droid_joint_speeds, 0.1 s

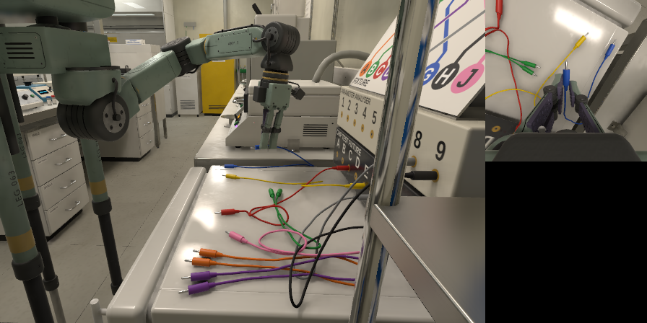R joints -78 110 77 113 -118 -97 114, 608 123 106, -10 -4 -99, -47 88 2, 11. Torso joints 618. Base. Camera 638 -609 309, -12 94 -33, 99 13 0

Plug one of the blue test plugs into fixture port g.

[0.34, -0.01, -0.03, -0.21, -0.03, -0.01, -1.61, 1.00, 0.001, 0.000, 0.000, 0.00]
